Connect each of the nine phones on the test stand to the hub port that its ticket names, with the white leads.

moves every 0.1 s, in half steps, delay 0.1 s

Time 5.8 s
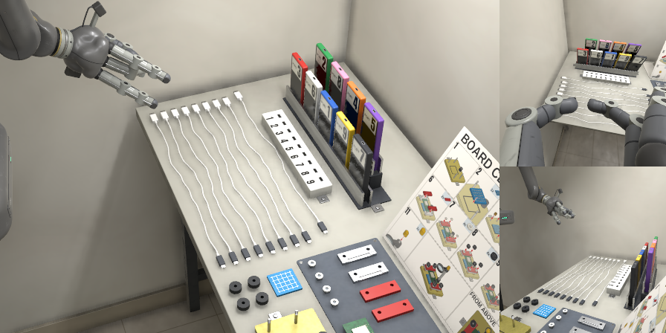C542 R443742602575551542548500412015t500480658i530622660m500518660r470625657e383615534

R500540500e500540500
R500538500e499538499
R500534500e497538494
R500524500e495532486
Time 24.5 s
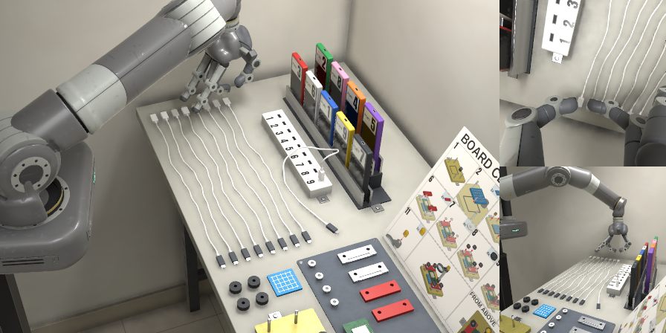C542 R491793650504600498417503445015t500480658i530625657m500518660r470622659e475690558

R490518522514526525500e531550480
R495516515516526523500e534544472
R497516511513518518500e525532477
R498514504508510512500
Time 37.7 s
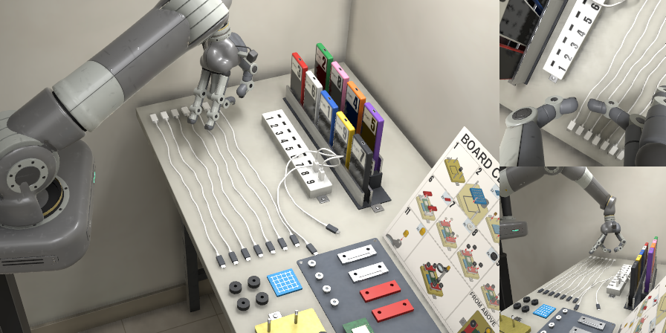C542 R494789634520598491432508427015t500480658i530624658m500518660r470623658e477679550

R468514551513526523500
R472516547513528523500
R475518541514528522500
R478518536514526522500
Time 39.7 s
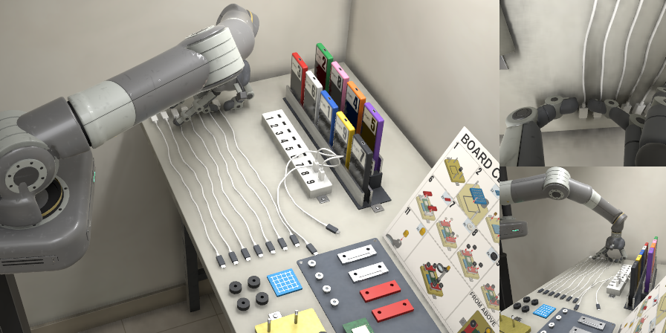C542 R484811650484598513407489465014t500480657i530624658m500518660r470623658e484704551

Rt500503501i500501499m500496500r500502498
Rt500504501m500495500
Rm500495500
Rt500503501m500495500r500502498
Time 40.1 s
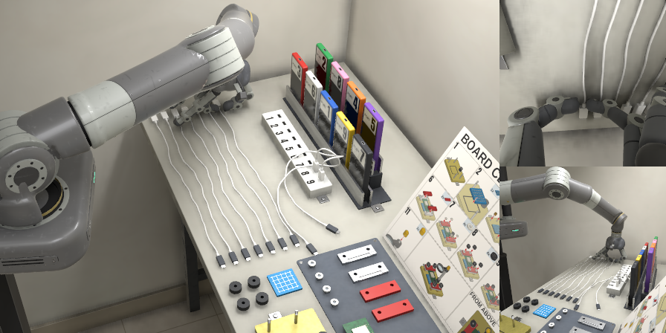C542 R484811650484598513407490465008t500483657i530623659m500515660r470623659e484704551

Rt500503501m500495500
Rt500503501m500495500
Rt500503500m500495500
Rt500504500m500495500
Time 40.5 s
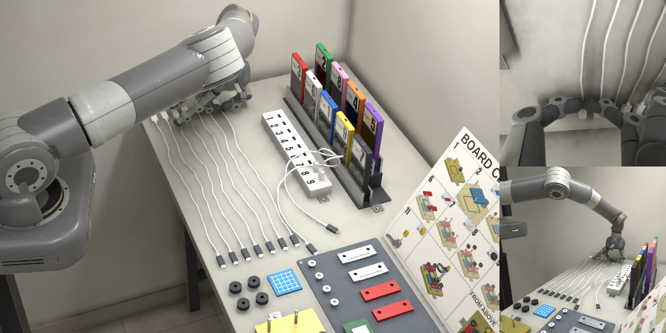C542 R484811650484598513407490465000t500487658i530623659m500509660r470622660e484704551

Rt500499500m500499500
Rt500507496i500499500m500487492r500501499
Rt500514491i500497503m500476483r500498502
Rt500520486i500493506m500469474r500494505
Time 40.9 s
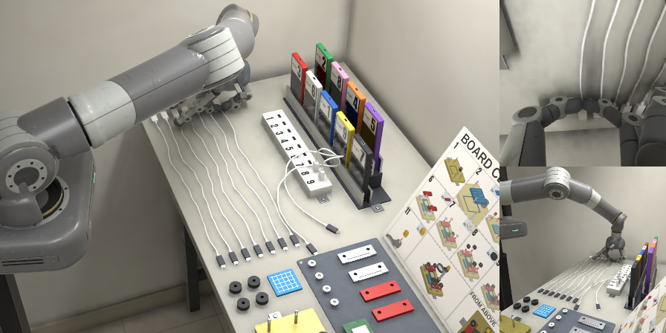C542 R484811650484598513407490465000t500487658i530621660m500508661r470621660e484704551

Ri500493506r500492506
R500500500t500518488i500492506m500472478r500491507
Rt500519487i500493505m500469475r500493505
Ri500505496m500470476r500505496
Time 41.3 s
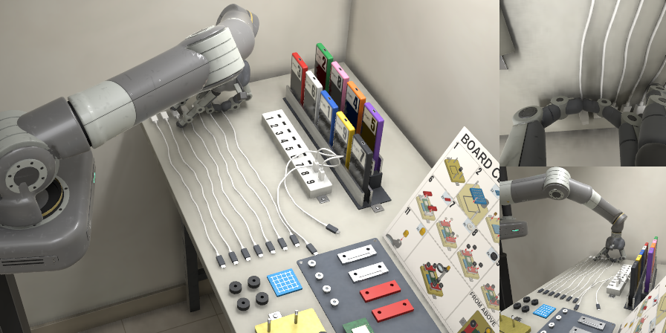C542 R484811650484598513407489465000t500489657i530614666m500507660r470613667e484704551

Ri500510491r500510492
Rr500512491
Ri500509492r500510491
hold
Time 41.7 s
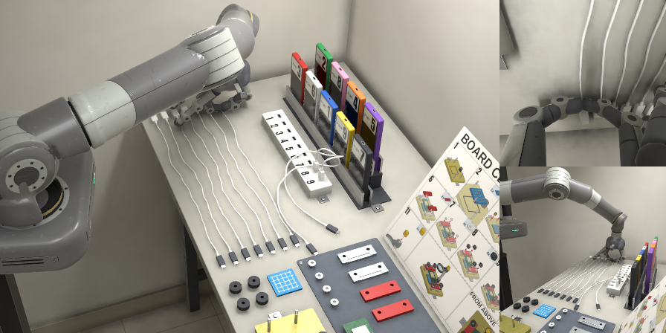C542 R484811650484598513407489465000t500489657i530622659m500507661r470622660e484704551

Rr500504496
Rr500505495
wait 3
R503484497499498496500
R506470495496494490500
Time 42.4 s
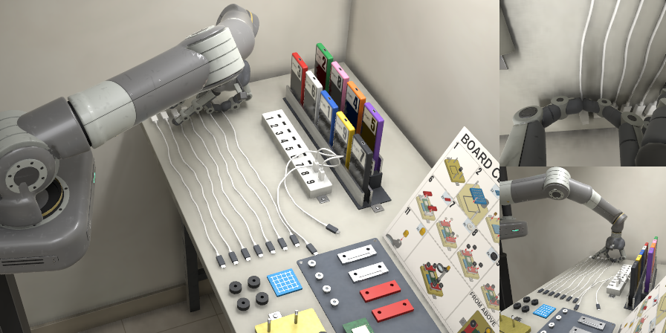C542 R484811650484598513407489465000t500489657i530626655m500507661r470623658e484704551

R508464490492486483500
R511466488487482477500
R516466485487480474500
R519468480487480474500
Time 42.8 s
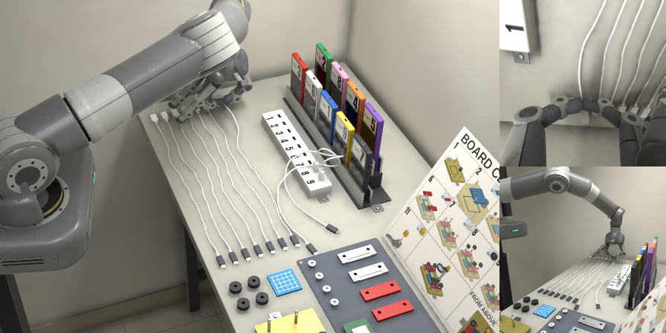C542 R486804648495600506410499457000t500489658i530626655m500507661r470623658e481696553

R524468473486480472500
R527470473486480472500
R528470472487480474500
R531472466487480474500e489468497
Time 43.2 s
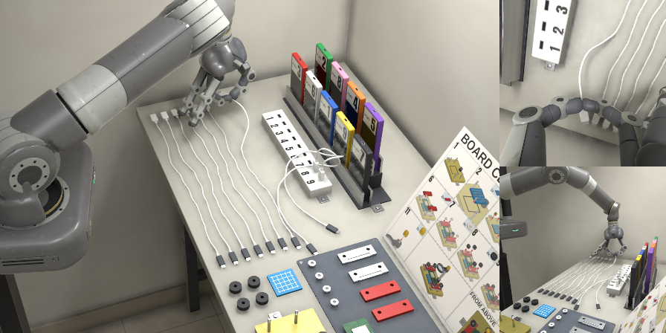C542 R492797643516599498419512442000t500489658i530626655m500507661r470623658e476686555

R534474464486480472500
R536476462486480472500
R536474462486480472500
R539476460487480474500
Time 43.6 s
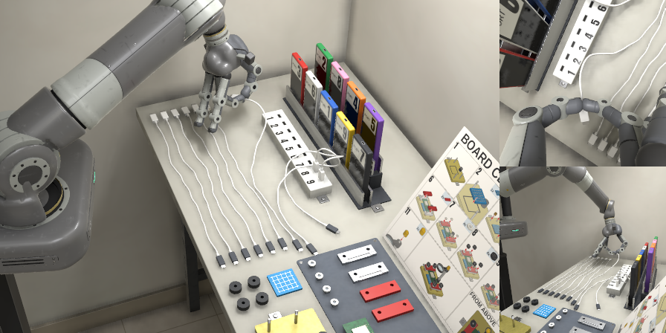C542 R500791635536593492433521429000t500489658i530626655m500507661r470623658e474679554

R540480458487480474500
R542482457487480474500
R541482455487480474500e495476486
R541484455486480472500e498482486
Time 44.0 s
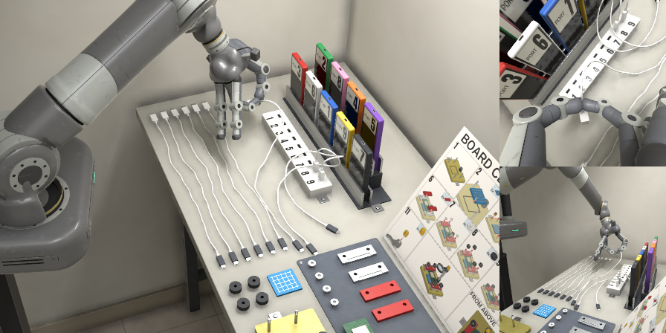C542 R509786626556583491450525417000t500489658i530626655m500507661r470623658e472671551

R542486454486480472500
R541488455487480474500
R541488455487480474500
R539492454486480472500
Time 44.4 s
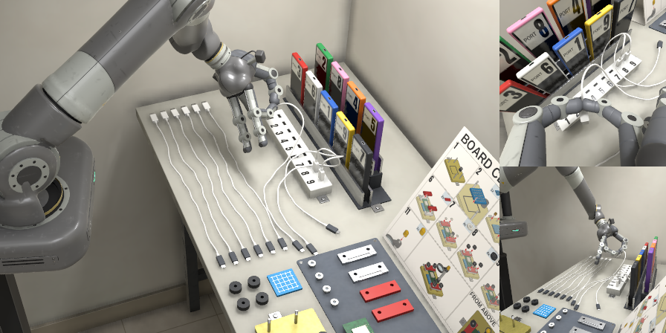C542 R519782616572569494469524408000t500489658i530626655m500507661r470623658e471667548

R539494457487482471500
R536496459489482473500e506504495
R535498461487480474500e510508493
R533502459487480474500e511512498
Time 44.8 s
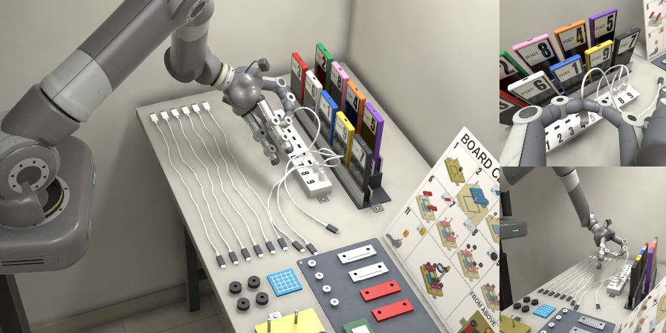C542 R528780607586552500489520403000t500489658i530626655m500507661r470623658e471666546

R530502465489480473500
R527504467489480473500
R524508470487480474500
R524512473487480474500
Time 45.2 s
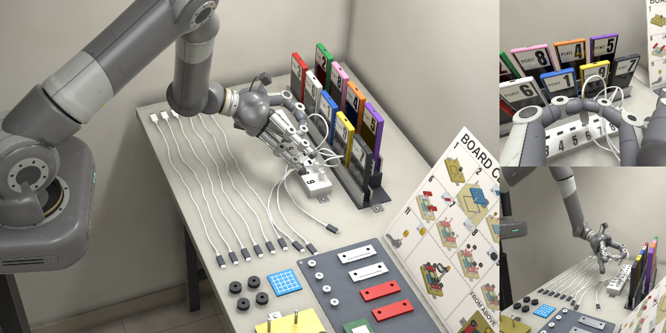C542 R535780599593534511508510401000t500489658i530626655m500507661r470623658e474669546

R524522476489482475500
R521534478491486481500
R507538496496492490500
R494536511499498496500
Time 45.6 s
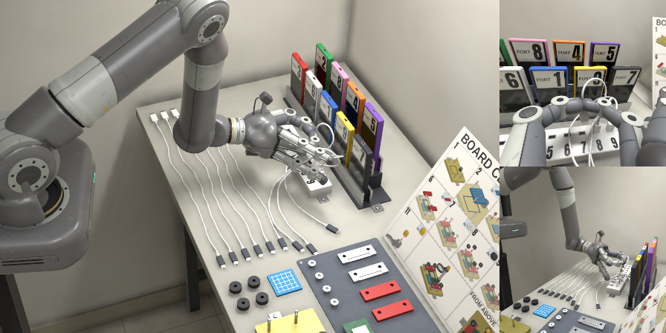C542 R540785594596519521522499402000t500489658i530626655m500507661r470623658e478678548

R491522511
hold
hold
hold
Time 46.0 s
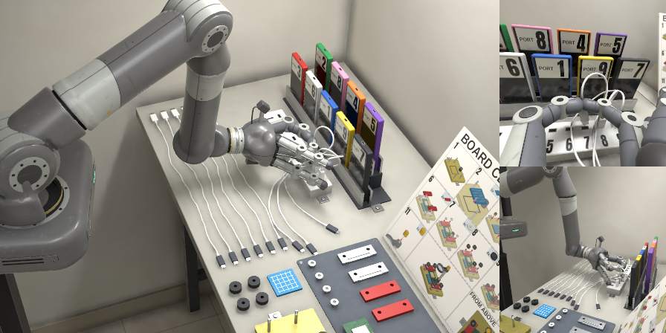C542 R539790596596517522523498403000t500489658i530626655m500507661r470623658e479684551

hold
R500512503
R500522503
R501520501
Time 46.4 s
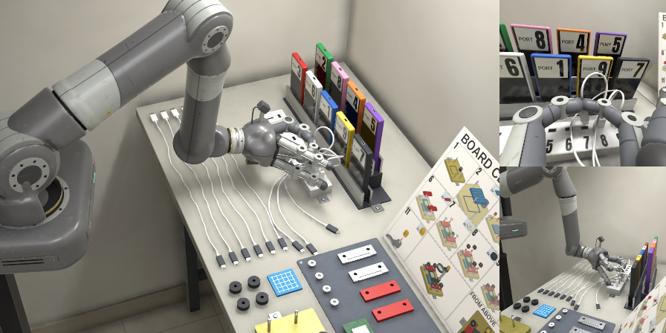C542 R539791596596517522523498403000t500489658i530626655m500507661r470623658e479685551

R503512500
R503506500
R501508499
R500510497
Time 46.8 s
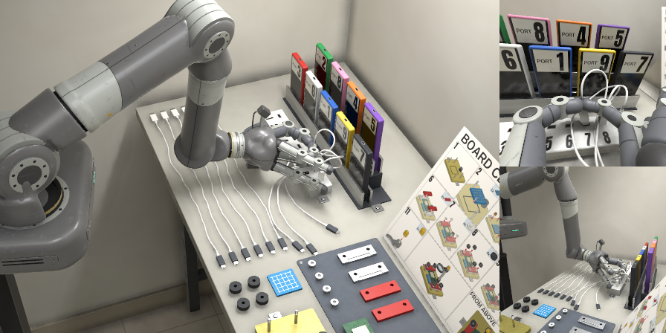C542 R540794596596517522523498403000t500489658i530626655m500507661r470623658e480688552

R497512494
R493516490
R489520485
R488524481500500503500
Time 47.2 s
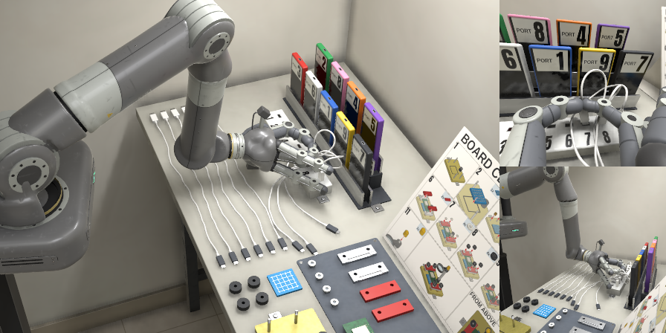C542 R539794596596516522523498403000t500489658i530626655m500507661r470623658e480688552

R486530478
R488534478
R491534481
R492532488
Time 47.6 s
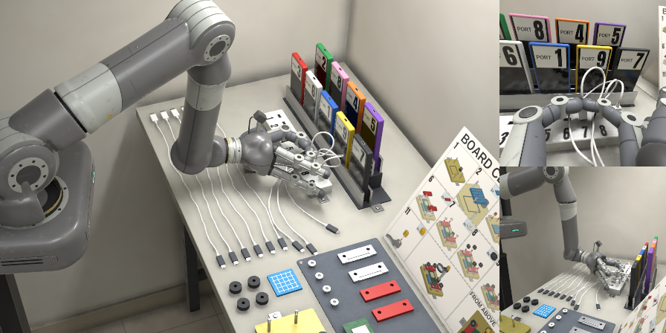C542 R538795594596515523524499403000t500488658i530626655m500507661r470623658e480690552

hold
hold
R499514499t500501498i500498502m500489491r500503497
R501500501t500490500m500512498
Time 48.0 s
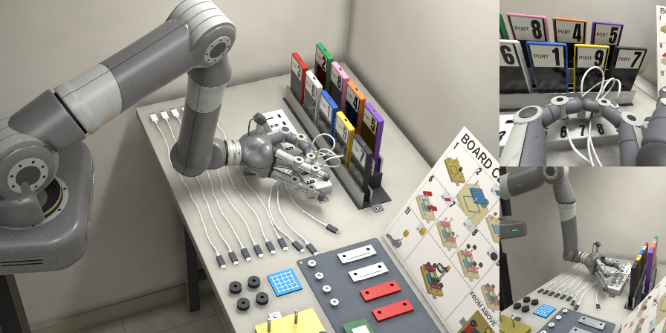C542 R538795593596515523523499403000t500488658i530626655m500507661r470623658e481690552

R500498503t500489500m500515498
Rt500489500m500516499
R497498500t500496500m500507501
R496498498t500500499m500499501
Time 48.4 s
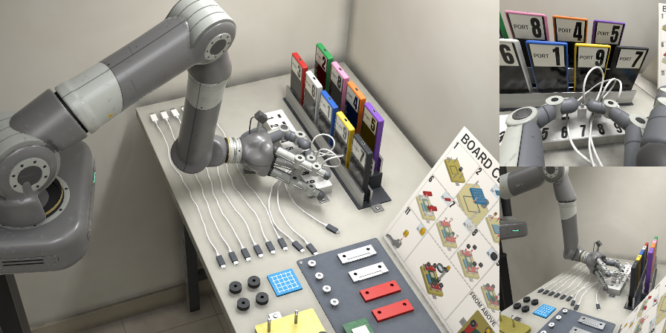C542 R538795593596518522523498403017t500479658i530625657m500519659r470623658e480688551

Rt500502500
Rt500502500
hold
hold
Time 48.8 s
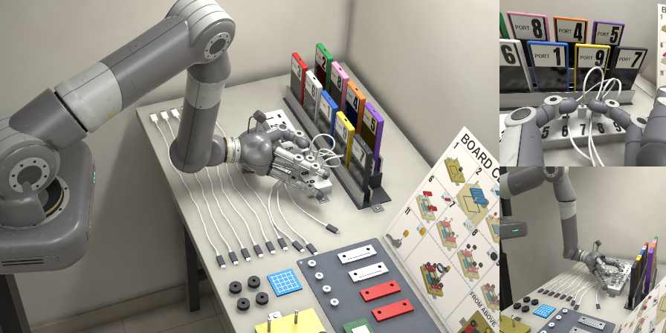C542 R537795593596518522523498403016t500479658i530624657m500518660r470623658e480688551

R476494497501500501500
R456488496503502506500
R455486503505508514500
R461488508507514526500e491452481
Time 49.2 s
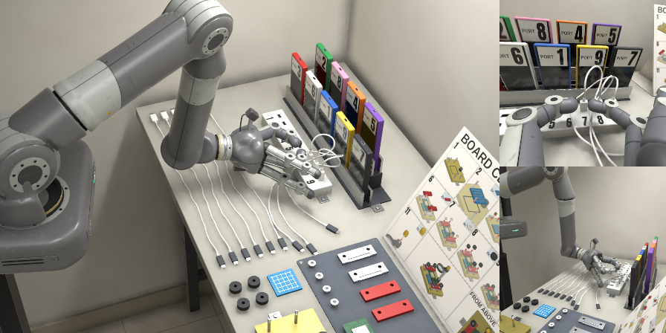C542 R531793593595521521522501402015t500480658i530624657m500518660r470623658e479686552

R464488514508518533500
R467486517508518533500
R466486522508518533500
R466488525508518533500
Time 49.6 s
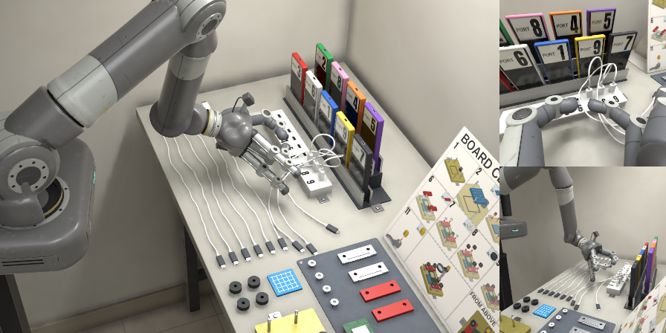C542 R523791596590542511508510401015t500480658i530624657m500518660r470623658e476675548

R466488528508518533500
R466488531508518533500
R467488535508518533500
R466488536507520532500e499486487
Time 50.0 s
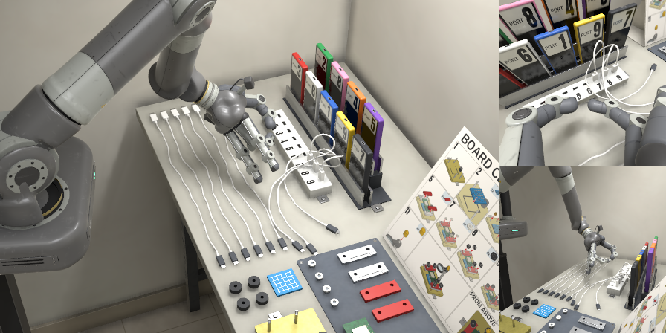C542 R515789602578562503490517402015t500480658i530624657m500518660r470623658e473666544

R465490539507520532500e503496492
R465492542507520532500e503502497
R464494546508522530500e503508503
R462496548508522530500e505514509
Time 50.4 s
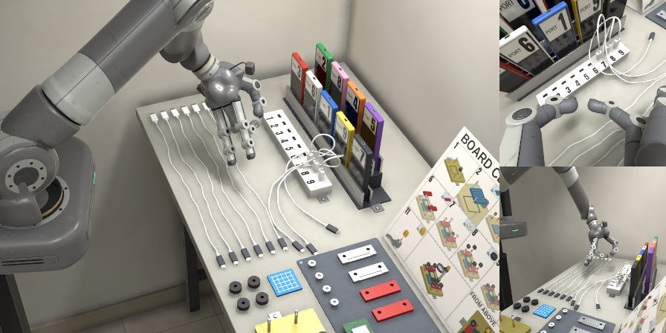C542 R507787611561579495470517406015t500480658i530624657m500518660r470623658e473665542

R461498549507522529500e506520513
R462500550509524527500
R461504552509524527500
R462504553509524527500
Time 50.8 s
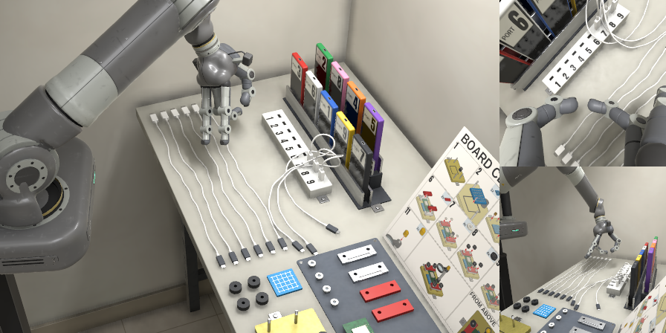C542 R497787622541591491450514415015t500480658i530624657m500518660r470623658e474669546

R461508552510526526500
R461508552510526526500
R463510549511526525500
R465514548510526523500
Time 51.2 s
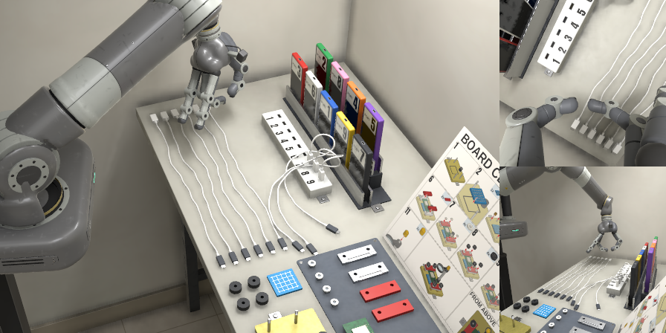C542 R488789634520598491432508427015t500480658i530624657m500518660r470623658e474676551

R467516544512526522500e511538512
R470516541513526523500
R474516534514528522500
R477518531514528522500
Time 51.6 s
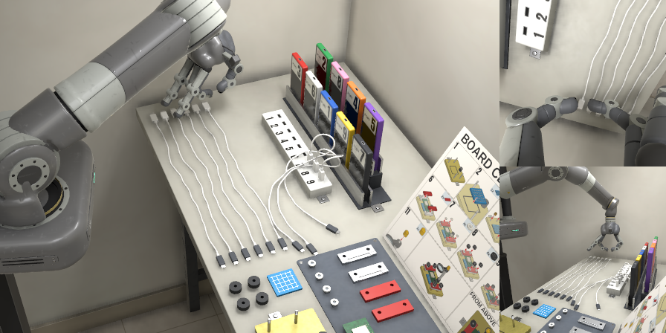C542 R480793644502600498417500444015t500480658i530624657m500518660r470623658e476684555

R482518525516528521500
R486520518515526519500
R491518511512520516500
R497516506509512510500
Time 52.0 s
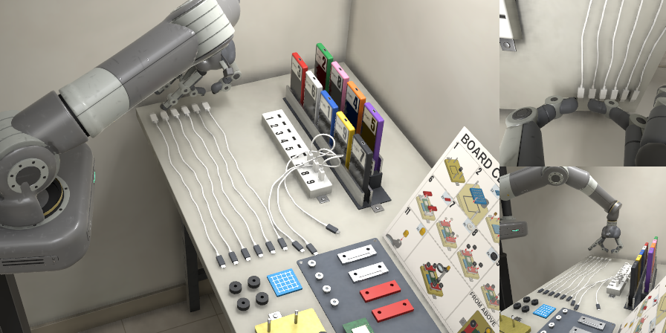C542 R476797649487599509408492462015t500480658i530624657m500518660r470623658e479689553

R500510503505506506500
hold
hold
hold
R505534490501498499500
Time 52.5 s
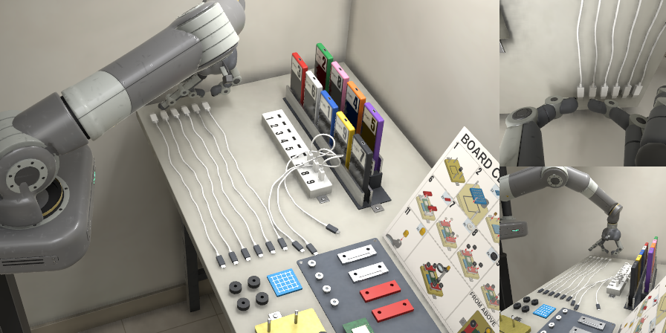C542 R476799650484598513407489466015t500480658i530624657m500518660r470623658e482692551

R508566482
R506562486
R503536497500500500500
R500516500
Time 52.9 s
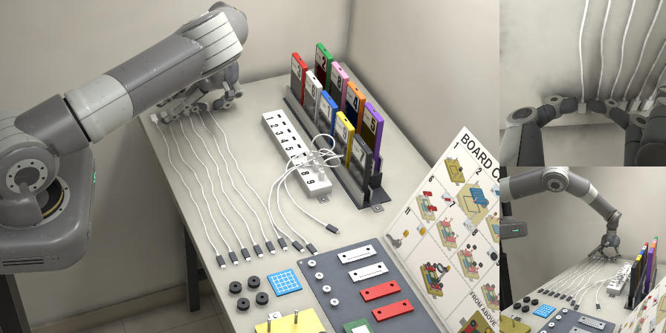C542 R477809648484598513407490465015t500480658i530624657m500518660r470623658e483696551

hold
hold
Rt500503500m500495500r500501498
hold
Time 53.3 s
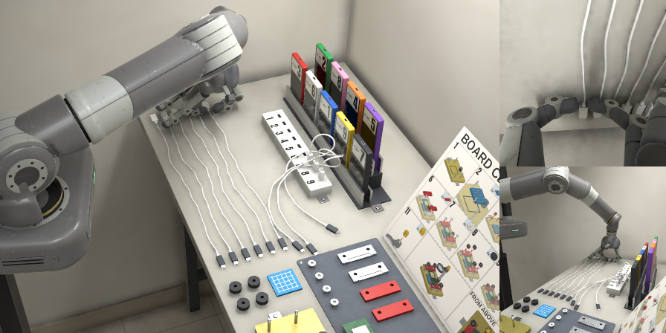C542 R477811648485598513407490465015t500480657i530624657m500518660r470623658e483698551

hold
Rt500503500m500495500
Rt500503501m500495501
Rt500503501m500495500
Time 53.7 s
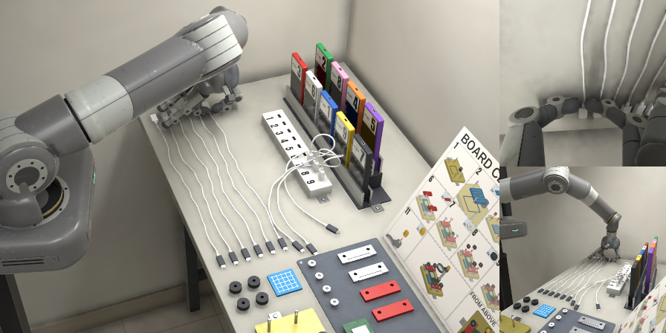C542 R477811648485598513407490465006t500484657i530624657m500512660r470619662e483698551

Rt500503501m500495500
Rt500504501m500495500
Rt500504500m500495500
Rt500503498m500494496r500505496
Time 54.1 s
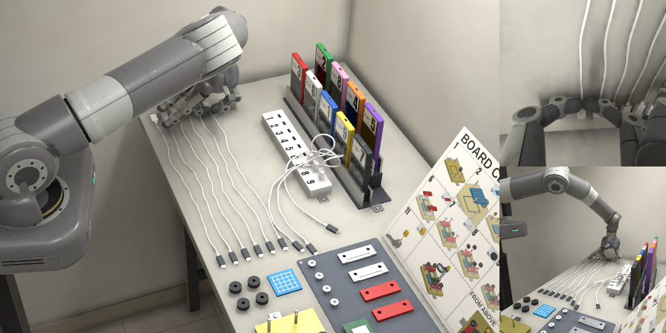C542 R477811648485598513407490465000t500487658i530624657m500508661r470619662e483698551

Rt500511493i500497503m500481487r500502498
Rt500518487i500493506m500471477r500498502
Rt500520486i500492506m500469474r500493505
Rt500518488i500492506m500471477r500492506
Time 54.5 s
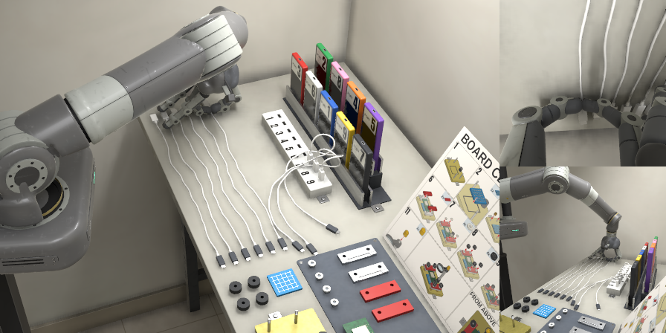C542 R477811648485598513407490465000t500488657i530621661m500507660r470618663e483698551

Rt500515490i500492506m500475481r500492506
Ri500510492r500512489
Rr500512490
Rr500507494
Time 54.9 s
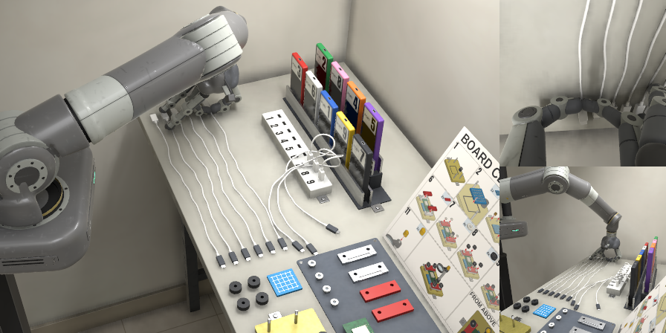C542 R477811648484598513407490465000t500488658i530619662m500507661r470616664e483698551

Rr500507494
Rr500507494
Rr500507494
hold
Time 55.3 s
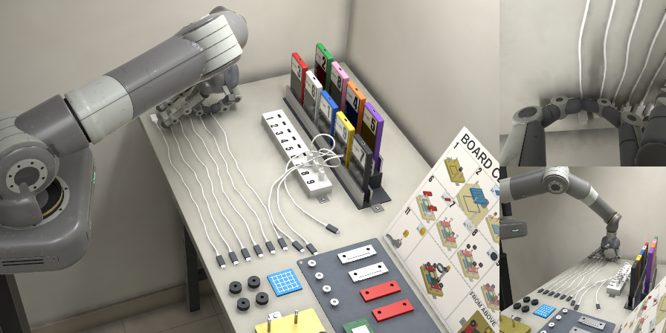C542 R477811648484598513407490465000t500488658i530626656m500507661r470623658e483698551

hold
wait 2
R503484497499496496500
R504466496495492491500
R507458493491488484500
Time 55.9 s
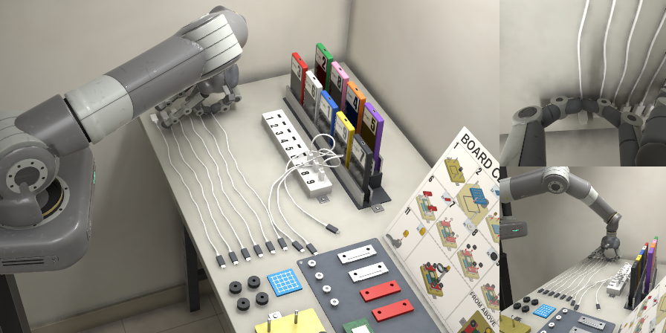C542 R477810648486598512407491464000t500488658i530626656m500507661r470625657e483696551

R512460489487482477500
R516462485486480472500
R521466481486480472500
R525468477486480472500
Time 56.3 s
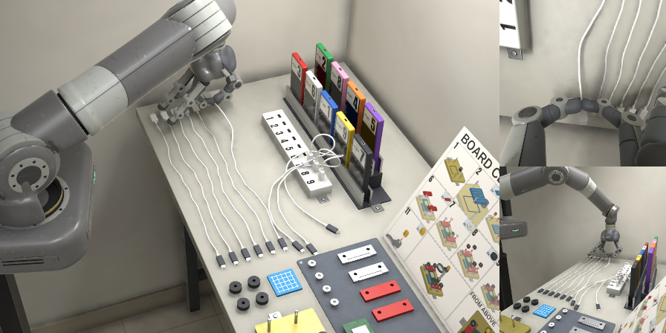C542 R480801645501600503412502453000t500488658i530626656m500507661r470625657e477687555

R530468473486480472500e480470507
R531470472484480474500e481472503
R537472469484480474500
R538476468486480472500
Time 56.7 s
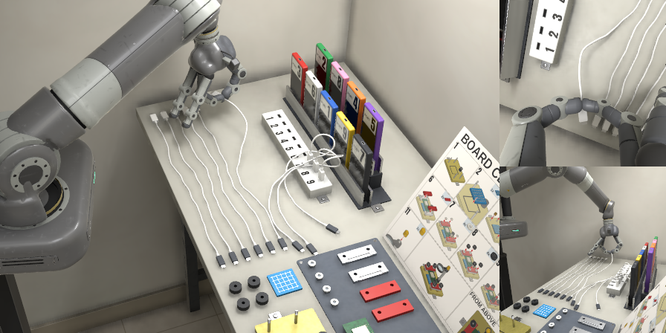C542 R487794639521598494422513439000t500488658i530626656m500507661r470625657e473680556

R539478465487482474500
R542480462487482474500
R544482463486480472500
R546484461486480472500
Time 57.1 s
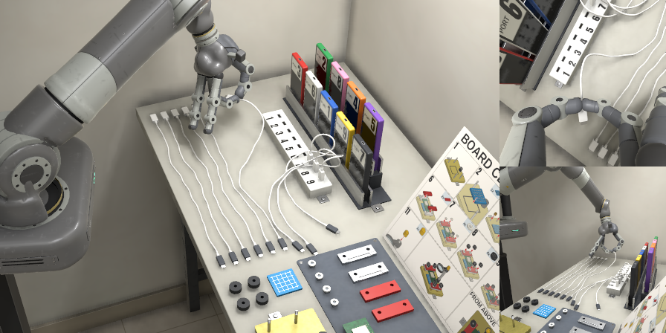C542 R497789631542590490436521426000t500488658i530626656m500507661r470625657e469673555

R545486460484480474500
R545488460484480474500
R546490461486482472500e497490494
R546492461487482474500
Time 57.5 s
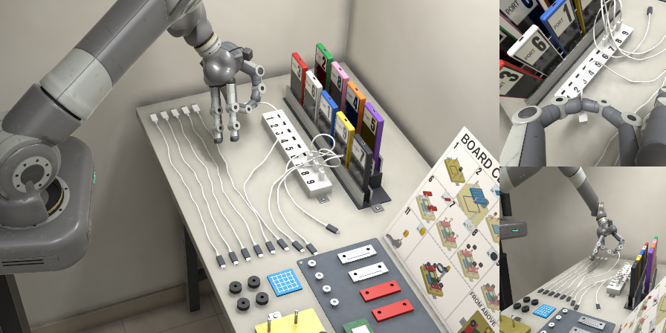C542 R507785623561579489454523414000t500488658i530626656m500507661r470625657e466668554

R547496460487480474500
R546498461486480472500
R544498465486480472500
R543500467486480472500
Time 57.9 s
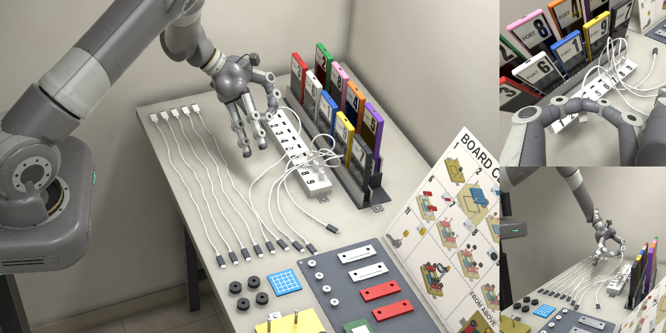C542 R518784614577563492472522406000t500488658i530626656m500507661r470625657e466667553

R541504465486480472500
R537506469487482474500
R535508474487482474500e512526508
R532512476486480472500
